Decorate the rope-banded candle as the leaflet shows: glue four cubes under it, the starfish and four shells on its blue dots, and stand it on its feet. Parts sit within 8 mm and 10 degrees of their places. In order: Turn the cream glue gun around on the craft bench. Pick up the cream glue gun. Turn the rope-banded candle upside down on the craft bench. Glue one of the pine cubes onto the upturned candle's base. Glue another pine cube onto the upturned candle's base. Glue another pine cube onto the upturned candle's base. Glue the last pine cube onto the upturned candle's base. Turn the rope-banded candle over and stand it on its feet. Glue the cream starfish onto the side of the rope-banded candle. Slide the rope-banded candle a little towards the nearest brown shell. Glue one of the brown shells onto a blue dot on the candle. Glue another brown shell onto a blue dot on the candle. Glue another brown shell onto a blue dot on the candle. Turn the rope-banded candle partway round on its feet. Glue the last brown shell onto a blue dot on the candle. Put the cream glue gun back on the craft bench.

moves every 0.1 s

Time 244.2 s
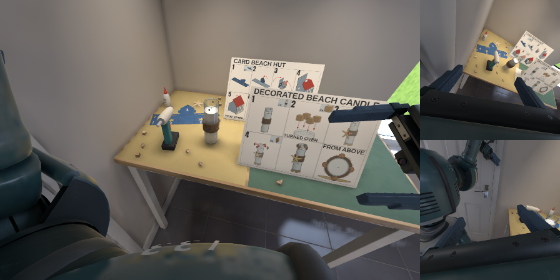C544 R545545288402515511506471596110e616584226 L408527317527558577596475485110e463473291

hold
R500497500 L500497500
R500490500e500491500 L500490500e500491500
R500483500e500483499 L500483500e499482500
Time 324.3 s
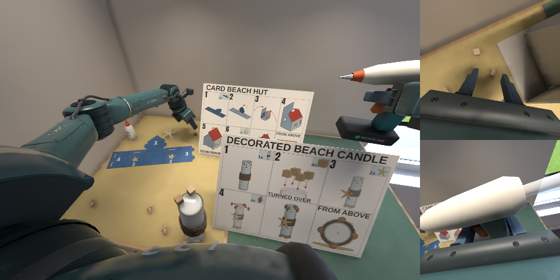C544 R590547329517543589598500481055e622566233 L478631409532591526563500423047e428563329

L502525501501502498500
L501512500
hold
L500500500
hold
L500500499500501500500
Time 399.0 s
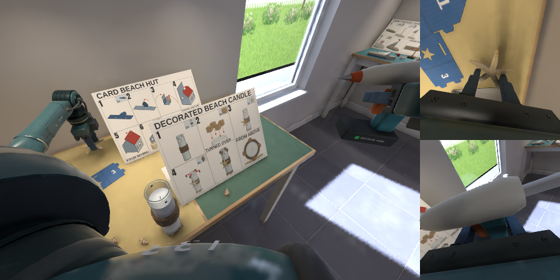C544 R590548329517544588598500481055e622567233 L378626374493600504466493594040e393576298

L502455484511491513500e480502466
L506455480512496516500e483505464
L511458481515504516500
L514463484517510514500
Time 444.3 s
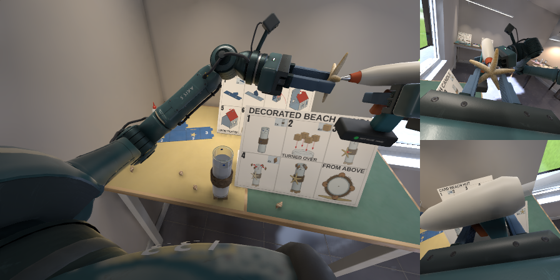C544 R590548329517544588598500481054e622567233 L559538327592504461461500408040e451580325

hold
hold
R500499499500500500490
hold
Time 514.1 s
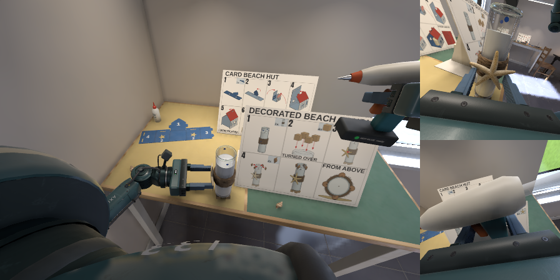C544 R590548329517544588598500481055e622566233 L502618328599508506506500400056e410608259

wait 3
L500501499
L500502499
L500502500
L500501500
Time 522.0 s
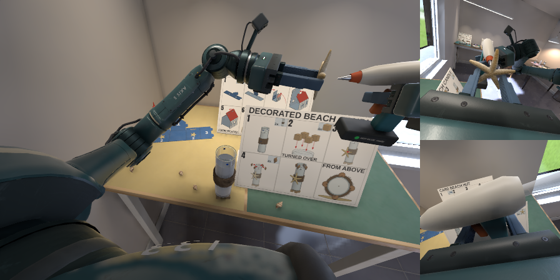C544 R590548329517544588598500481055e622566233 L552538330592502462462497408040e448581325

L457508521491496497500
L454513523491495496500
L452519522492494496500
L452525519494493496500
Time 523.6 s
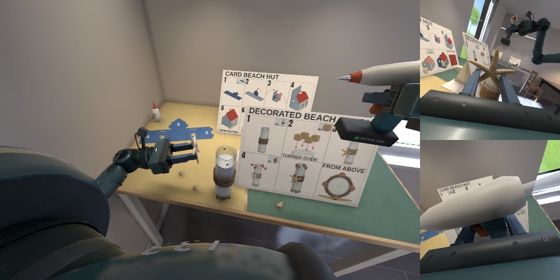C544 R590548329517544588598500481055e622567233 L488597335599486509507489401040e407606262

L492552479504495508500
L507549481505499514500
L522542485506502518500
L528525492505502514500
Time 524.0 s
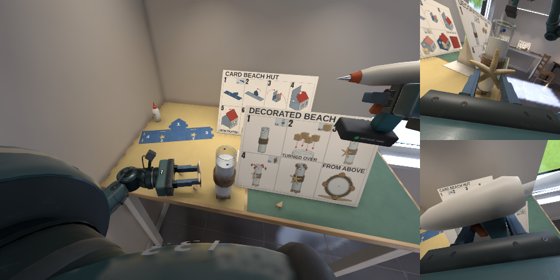C544 R590548329517544588598500481055e622567233 L493616328599505509509499400040e406606254

L527510498503502508500
L521501500501501503500
L514499501
L508499500
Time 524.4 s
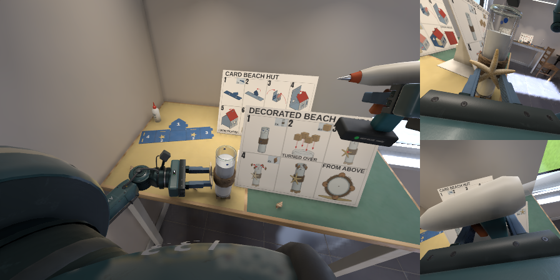C544 R590548329517544588598500481055e622567233 L501617328599509509509501400040e408607258

L506499500
L505498500
L504498500
hold
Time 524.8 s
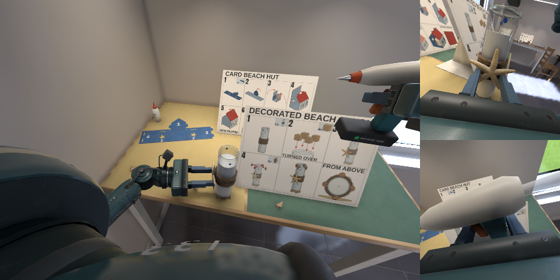C544 R590548329517544588598500481055e622567233 L503617328599509509509500400040e409608259

L501499500
hold
hold
hold
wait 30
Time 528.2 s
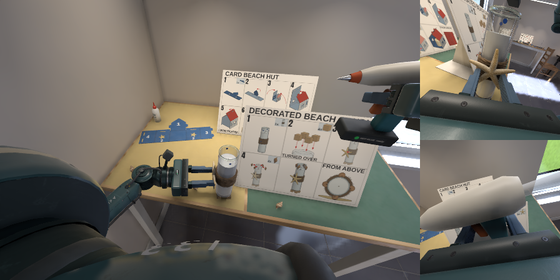C544 R590548329517544588598500481055e622567233 L503617328599509509509500400040e409608259

hold
hold
hold
hold
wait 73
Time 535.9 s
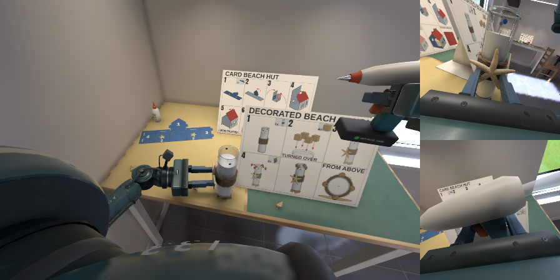C544 R590548329517544588598500481055e622567233 L503617328599509509509500400040e409608259

hold
hold
hold
hold
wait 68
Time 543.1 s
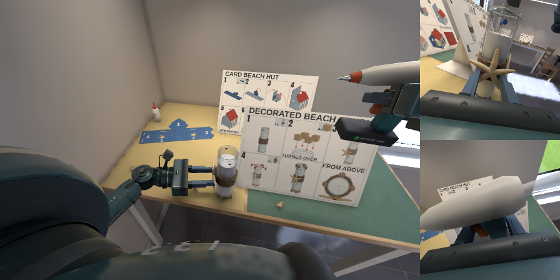C544 R590548329517544588598500481055e622567233 L503617328599509509509500400040e409608259

L500500500500500500510
L500500500500500500508
hold
hold
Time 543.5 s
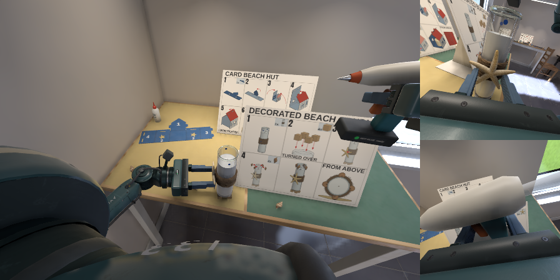C544 R590548329517544588598500481055e622567233 L503617328599509509509500400048e409608259

L500501500500500500508
L499501500
L499501500
hold
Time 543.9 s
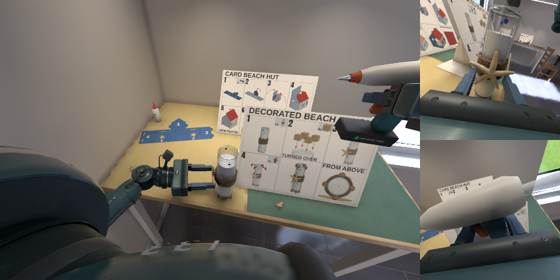C544 R590548329517544588598500481055e622567233 L503617328599509509509500400056e409608259

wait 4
L501500499
hold
L502500500
hold
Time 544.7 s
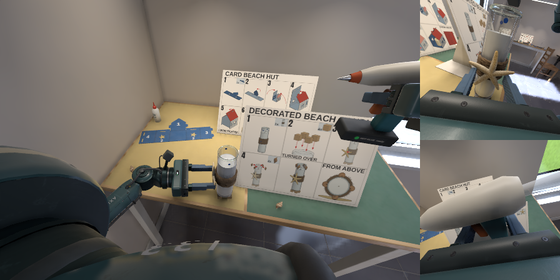C544 R590548329517544588598500481055e622567233 L503617328599509509509500400056e409608259

L501500500
hold
hold
hold
L500500500500500500479
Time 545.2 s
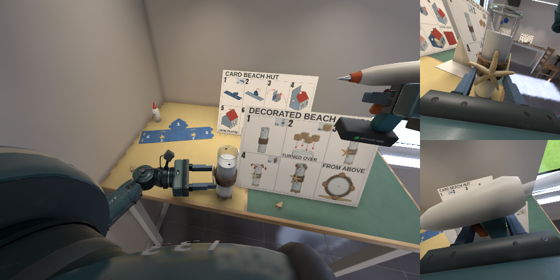C544 R590548329517544588598500481055e622567233 L503617328599509509509500400056e409608259

hold
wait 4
L500500500500500500492
hold
hold
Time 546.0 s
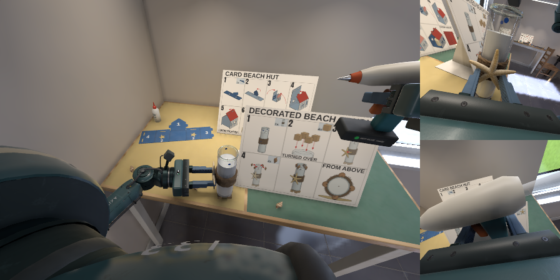C544 R590548329517544588598500481055e622567233 L503617328599509509509500400040e409608259

L500500500500500500504
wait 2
L488499499500501498500
L477496501501503496500
L476485511501507490500
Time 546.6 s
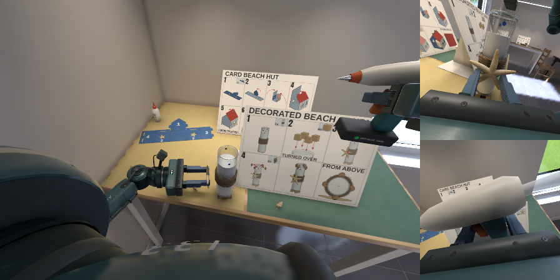C544 R590548329517544588598500481055e622567234 L497616328600505506506501400040e408607258

L483473522501512485500
R501500500 L498463529500513487500
L513457530499512492500
L524455526498511497500
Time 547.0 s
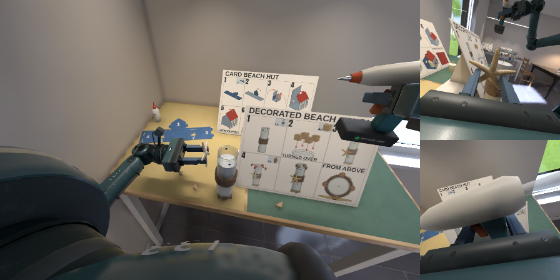C544 R590548329517544588598500481055e622567233 L499600340599489487487500401040e413608275

L529456522497510501500
L532456517496508503500
L534456512496507503500
L535456506496507504500
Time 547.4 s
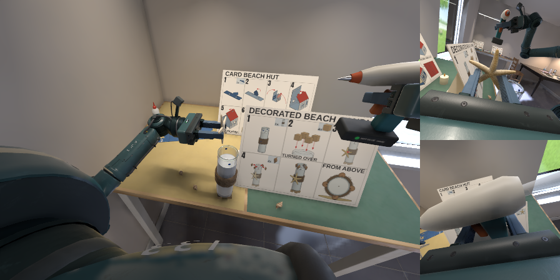C544 R590548329517544588598500481055e622567233 L512582346597491475475494403040e420603295

L536456502496508504500e524486536
L537456497497507505500e526484534
L537458493497507505500
L537459488498506505500
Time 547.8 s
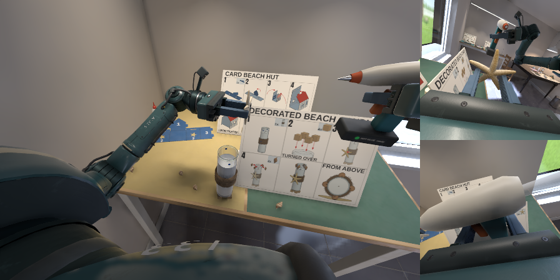C544 R590548329517544588598500481055e622567233 L528564344594497465465487407040e430596309

L538461483499505505500
L538464478501504504500
L539469474504503503500
L541478473508501500500
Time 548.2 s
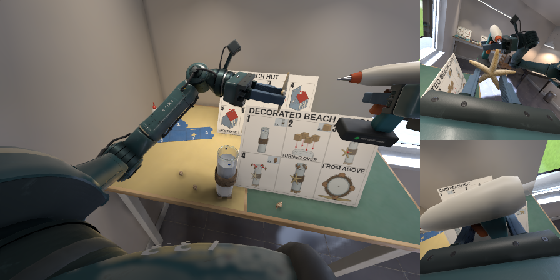C544 R590548329517544588598500481055e622567233 L545549335591504460460489409040e441588319

L541487474511500497500
L535494480509499496500
L526498487
L514500493
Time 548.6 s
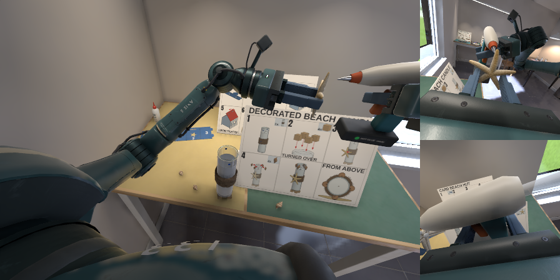C544 R590548329517544588598500481055e622567233 L558547327592504461461499408040e451587321

hold
hold
hold
hold
R500499500500500501506 L500494500501500499500
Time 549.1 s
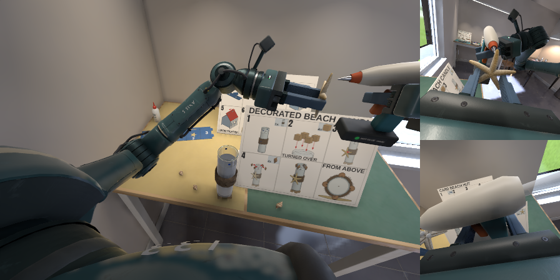C544 R590548329517544588598500481055e622567233 L558547327592504461461499408040e452587321

L501489500
R499499499500500500500 L502487500
L503489499
L502493499
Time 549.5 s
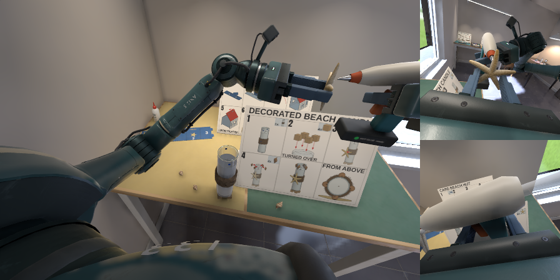C544 R590548329517544588598500481054e622567233 L559542327592503461461500408040e453585322

R500499500
hold
R500499500500500500490
hold
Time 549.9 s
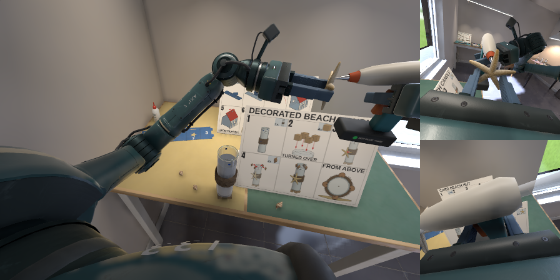C544 R590548329517544588598500481048e622567233 L559542327592503461461500408040e454584322

hold
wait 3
R500499500500500500508
hold
R500499499500500500508
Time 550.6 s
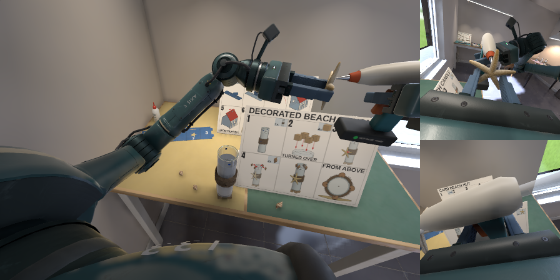C544 R590548329517544588598500481050e622566233 L559542327592503461461500408040e454584322

R499499499
R499499499500500500508
hold
R500500500500500500508
hold
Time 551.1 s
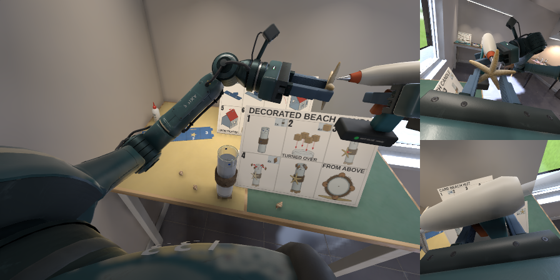C544 R590548329517544588598500481053e622566233 L559542327592503461461500408040e454584322

R500499500500500501508
hold
R500499500500500500508
L500499500
L500495500
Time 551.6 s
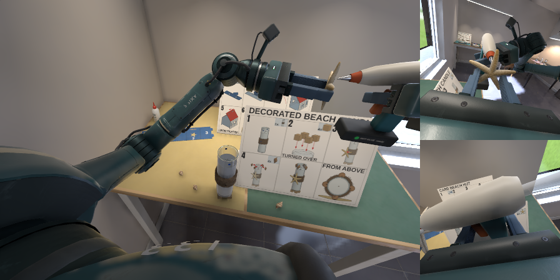C544 R590548329517544588598500481055e622566233 L559542327592503461461500408040e454584322

L500490500
L499488500
L499489500
L499493500
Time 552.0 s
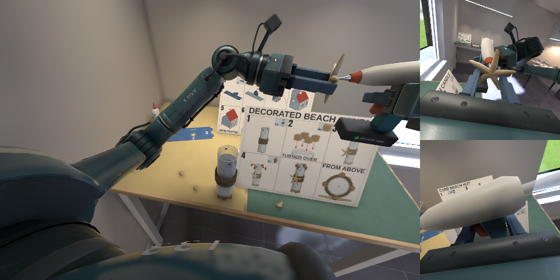C544 R590548329517544588598500481055e622566233 L559538327592504461461500408040e454582324

hold
hold
R500499499500500500490
hold
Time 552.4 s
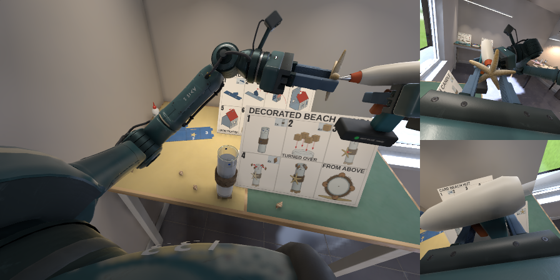C544 R590548329517544588598500481051e622566233 L559537327592503461461500408040e454582324

hold
hold
hold
R500499500500500500495
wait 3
R499499499501500500508
hold
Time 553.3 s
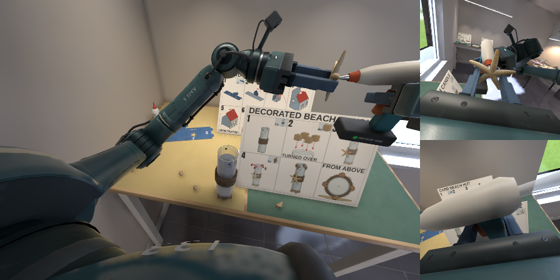C544 R590548329517544588598500481048e622566233 L559537327592503461461500408040e454582324

hold
R500500500500500501508
hold
R500499500500500500508
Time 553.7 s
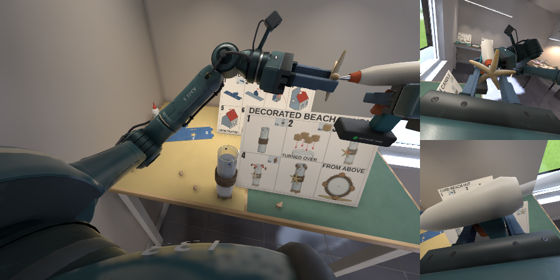C544 R590548329517543589598501481051e622567233 L559537327592503461461500408040e454582324

hold
R500499500500500500508
hold
R500499499500500500508
hold
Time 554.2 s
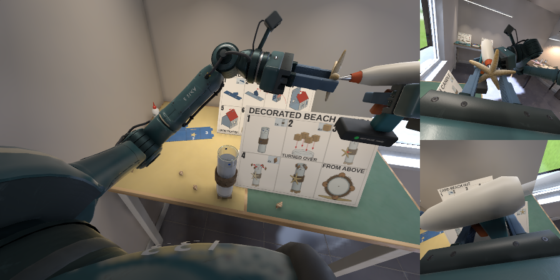C544 R590548329517543588598500481054e622567233 L559537327592503461461500408040e454582324

R499499499500500500508
hold
R500500500500500500508
L494499502
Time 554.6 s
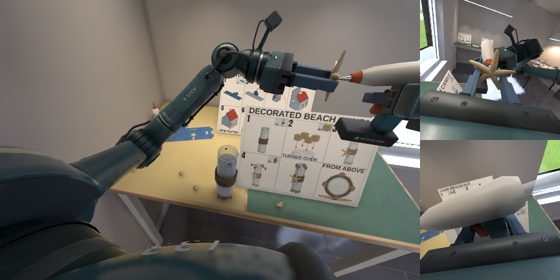C544 R590548329517543588598500481055e622567233 L559537327592503461461500408040e454582324

R500499500 L484499506501501499500
L472500511505500496500
R499499500 L462502514509499493500
L455508513508497492500e469518487
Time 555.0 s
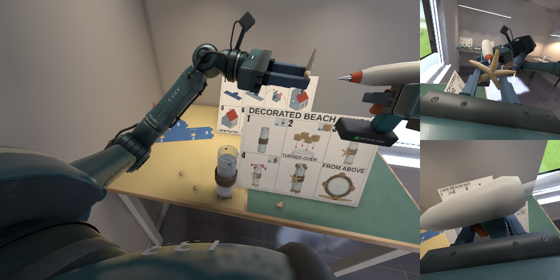C544 R590548329517543588598500481055e622567233 L546538332593500462463511408040e447584323

L453515511503495493500e463523479
L454523508498493496500e458525473
L456528504495491498500
L459533501492491500500
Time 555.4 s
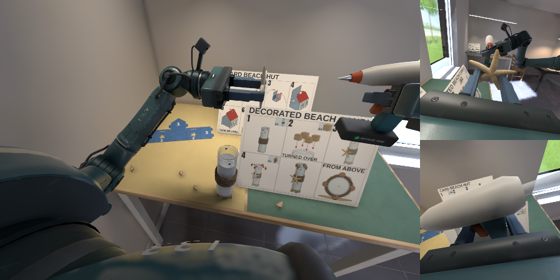C544 R590548329517544588598500481055e622566233 L527548335596495473474509404040e430593312

L461537499491491501500
L464540498492492502500
L466543497493493503500
L469545496493493503500
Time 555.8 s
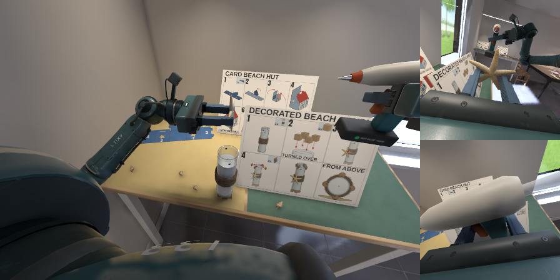C544 R590548329517543588598500481055e622566233 L512564334599495485485498401040e413599295

L471546495493493503500
L472547494494494503500
L473548493496494503500e489508456
L476549493497494503500
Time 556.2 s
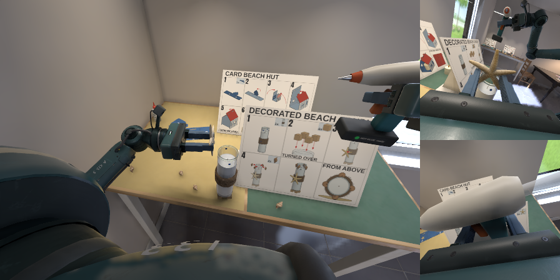C544 R590548329517543588598500481055e622566233 L501584332600499495495490401040e405603276

L478549493498494503500
L500499499500500500500 B500500500
hold
hold
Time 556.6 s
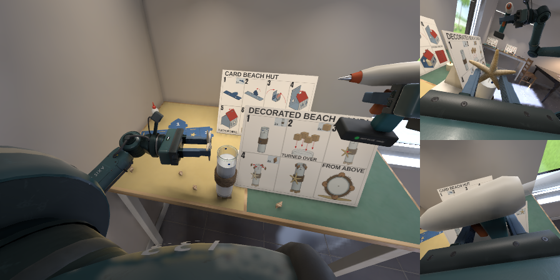C544 R590548329517544588598500481055e622566233 L500586331600499496496490401040e404603272

hold
hold
L499502499
L499513495502498501500
L499526491503496502500
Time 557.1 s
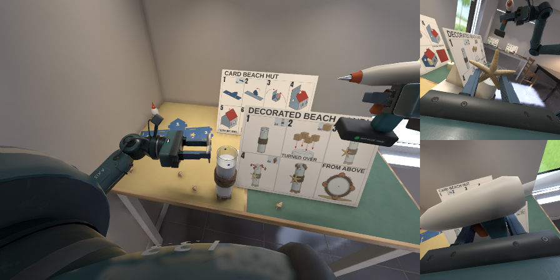C544 R590549329517544588598500481055e621566232 L500590330600500498498492400040e404604269

L498536488504494502500
L498497497501500500500
hold
hold
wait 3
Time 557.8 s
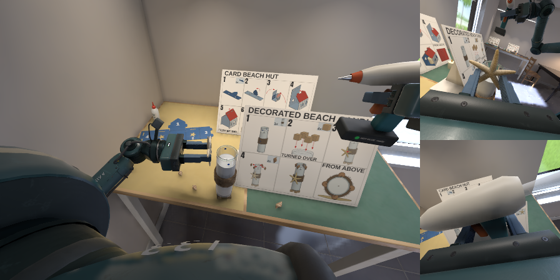C544 R590548329517544588598500481055e621566233 L500590330600500498498492400040e404604268

Le506505496
Le515511493
Le522515491
Le522514493
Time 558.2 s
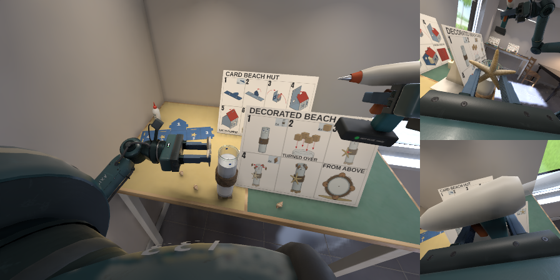C544 R590548329517543588598500481055e622567233 L500591330600500498498493400040e410608266

hold
hold
hold
hold
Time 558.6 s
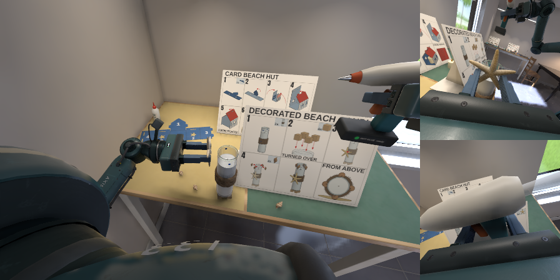C544 R590548329517543588598500481055e622567233 L500591330600500498498492400040e413610265

L500511497501498500500
L500523495502496501500
L500532494503495502500
L500535495504495503500
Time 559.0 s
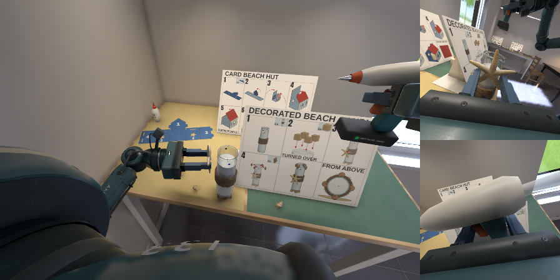C544 R590548329517543588598500481055e622567233 L500599329600502503503495400040e414611259

L500537497504495503500
L500537498503496502500
L502532499502497502500
L503525500
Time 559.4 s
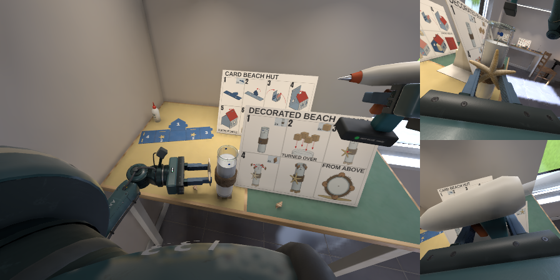C544 R590548329517543588598500481055e622567233 L500614328599505509509500400040e418613253

L506514500e509504499
L508505500
L508500500
L505499500
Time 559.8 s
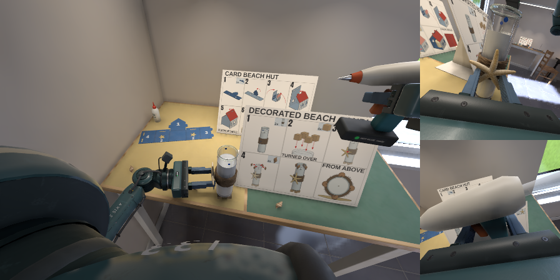C544 R590548329517543588598500481055e622566233 L503617328599505510510500400040e421614253

L504498500
L504498500
hold
hold
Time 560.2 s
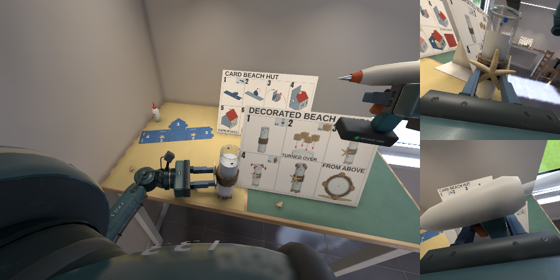C544 R590548329517543588598500481055e622566233 L504617328599506510510500400040e421614253

L501500500500500499500
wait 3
L500499500
hold
hold
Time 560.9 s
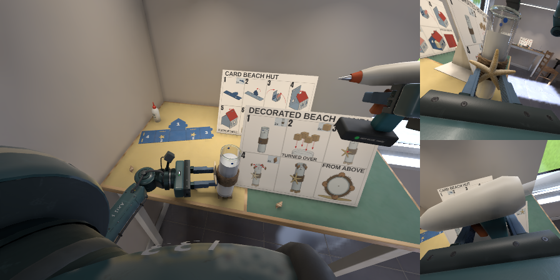C544 R590548329517543588598500481055e622566233 L504617328599505510510500400040e421614253

hold
hold
hold
L500500499
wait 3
L500500500500501501500
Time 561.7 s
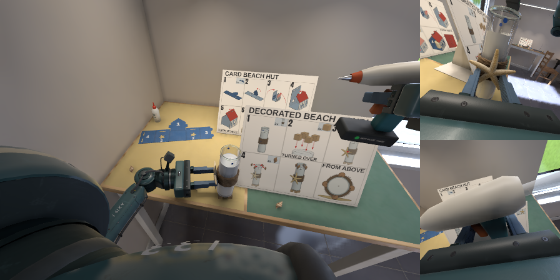C544 R590548329517543588598500481055e622566233 L504617328599505510510500400040e421614253

hold
hold
hold
hold
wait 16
